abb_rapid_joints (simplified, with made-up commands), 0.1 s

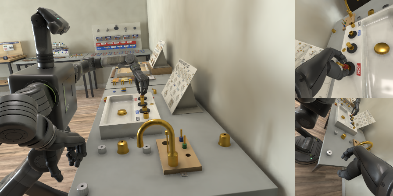R joints 103 125 -78 124 131 -91 -62, 176 -422 179, 1 1 -100, 39 92 1, 42, tips 15 18 124, 24 76 125, 6 76 125, -10 40 66, -22 39 60. L joints 82 84 -73 104 118 -66 -46, 417 359 121, 0 -5 -100, -50 87 -4, 25, tips 14 -28 124, 24 -68 125, 6 -68 125, -10 -41 63, -22 -40 57. Torso joints 240. Base. Camera 361 -895 519, 7 94 -33, 99 -10 -6
T_ROB_R: MoveAbsJ [102.9,125.4,-77.8,123.9,131.2,-91.4,-62.0], v10, fine, tool0;
T_ROB_R: g_MoveTo 42.3;
T_ROB_R: Set_thumb [14.9,18.4,124.3];
T_ROB_R: Set_index [23.6,75.7,125.1];
T_ROB_R: Set_middle [6.3,75.6,125.2];
T_ROB_R: Set_ring [-9.7,40.3,66.0];
T_ROB_R: Set_little [-21.6,39.3,59.9];
T_ROB_L: MoveAbsJ [81.8,84.1,-73.0,103.6,117.5,-65.7,-45.6], v10, fine, tool0;
T_ROB_L: g_MoveTo 25.2;
T_ROB_L: Set_thumb [14.4,-28.0,124.4];
T_ROB_L: Set_index [24.0,-68.0,125.4];
T_ROB_L: Set_middle [6.2,-68.3,125.4];
T_ROB_L: Set_ring [-9.8,-40.8,63.1];
T_ROB_L: Set_little [-22.1,-39.8,56.5];
Set_torso [240.3];
Set_base [0.0,0.0,0.0];

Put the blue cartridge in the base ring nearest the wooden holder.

T_ROB_R: MoveAbsJ [102.9,125.4,-77.9,123.9,131.2,-91.4,-62.0], v10, fine, tool0;
T_ROB_R: g_MoveTo 42.1;
T_ROB_R: Set_thumb [15.0,18.5,124.3];
T_ROB_R: Set_index [23.5,74.9,125.2];
T_ROB_R: Set_ring [-9.7,40.4,66.0];
T_ROB_R: Set_little [-21.3,39.4,59.6];
T_ROB_L: MoveAbsJ [84.2,83.5,-70.4,103.0,117.8,-70.0,-43.1], v200, fine, tool0;
T_ROB_L: g_MoveTo 22.9;
T_ROB_L: Set_thumb [14.9,-28.1,124.4];
T_ROB_L: Set_index [23.2,-65.8,125.2];
T_ROB_L: Set_middle [6.3,-66.7,125.5];
T_ROB_L: Set_ring [-9.8,-40.7,64.5];
T_ROB_L: Set_little [-22.0,-40.3,57.4];
